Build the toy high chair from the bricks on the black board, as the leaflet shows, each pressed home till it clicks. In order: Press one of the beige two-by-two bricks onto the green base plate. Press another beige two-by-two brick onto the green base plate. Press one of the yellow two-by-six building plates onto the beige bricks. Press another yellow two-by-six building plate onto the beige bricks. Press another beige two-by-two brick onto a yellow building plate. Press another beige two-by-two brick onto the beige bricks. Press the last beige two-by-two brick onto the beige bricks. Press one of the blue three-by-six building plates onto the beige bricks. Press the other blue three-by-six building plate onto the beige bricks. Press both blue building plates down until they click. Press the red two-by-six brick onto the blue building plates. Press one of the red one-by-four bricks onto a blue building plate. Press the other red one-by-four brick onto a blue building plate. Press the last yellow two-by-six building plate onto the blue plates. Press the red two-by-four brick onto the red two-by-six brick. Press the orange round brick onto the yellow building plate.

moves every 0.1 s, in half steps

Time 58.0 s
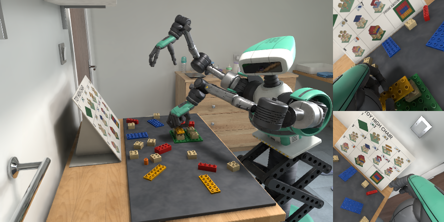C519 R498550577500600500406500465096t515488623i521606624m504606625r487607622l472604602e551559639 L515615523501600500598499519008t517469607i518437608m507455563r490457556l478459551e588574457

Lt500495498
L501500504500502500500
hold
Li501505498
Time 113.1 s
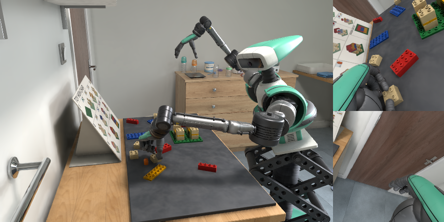C519 R530551650500600500401500516096t515488623i521606624m504606625r487607622l472604602e609559678 L491621470500600500548500413008t517470606i518438608m507456574r490460565l479461559e582583446

Lt502489495i502511494l501500497
Lm500500497r500500497
L502496500t501488495i502512494m500500497r500500497l501499497
L502484500m500500497
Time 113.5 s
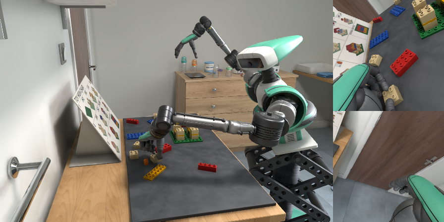C519 R530551650500600500401500516096t515488623i521606624m504606625r487607622l472604602e609559678 L491621470500600500548500412007t517469607i518438608m507456570r491460561l479460555e582583446

L506464511500502500500m500500497r500500497l500500498
L514444528500506500500m500500497r499500497l500500498
L530436557500512500500
L547442588500518500500t501487494i502512494m500500497r500499498l500499498
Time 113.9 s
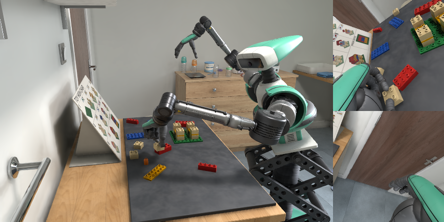C519 R530551650500600500401500516096t515488623i521606624m504606625r487607622l472604602e609559678 L494612476500600500545500411007t517469607i518438608m507456567r490460558l479460553e583581446

L560456610500524498500
L566468619500526498500m500500497r500499499l500499499e507490494
L566478619502526500500e504488497
L563486616502524500500i503513493m500499498r499499499l500499499
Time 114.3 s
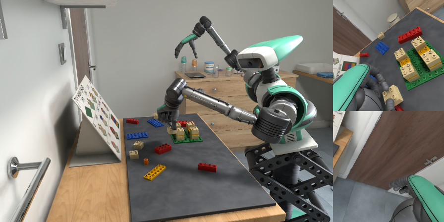C519 R530551650500600500401500516096t515488623i521606624m504606625r487607622l472604602e609559678 L508604501500600499527499404007t517469607i518438608m507456563r490459557l478459552e585579445

L553498597502520498500
L539506571502516498500
L523508540t502487493r500498499
L510504516
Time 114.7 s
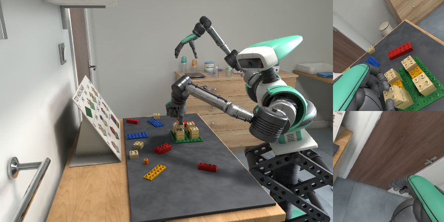C519 R530551650500600500401500516096t515488623i521606624m504606625r487607622l472604602e609559678 L515605514500600499518499402008t517469607i520438608m507455562r490457556l478458551e583579446

hold
L500500500
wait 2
L500502500499494504500
L502504500498486509500
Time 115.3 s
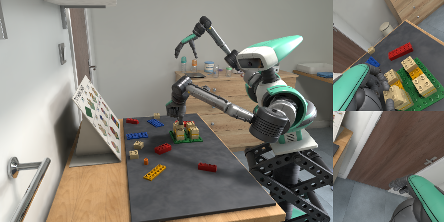C519 R530551650500600500401500516096t515488623i521606624m504606625r487607622l472604602e609559678 L515605515500600499520499402008t517469607i520438609m507455562r490457556l478458551e584579446

L502506500
L502504502
L500504500
L500504500
